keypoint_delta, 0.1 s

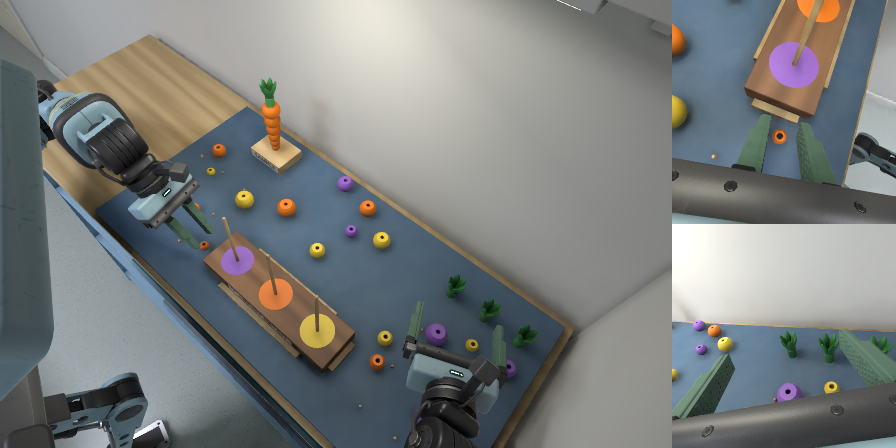R 201 643 243, 30 30 91, 95 0 -31, 110. L -235 716 437, 51 80 -32, -52 0 -85, 28. Base. Camera 774, 2 84 55, 100 -3 0

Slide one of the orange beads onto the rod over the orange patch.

R500500500 L499523500 B500500500
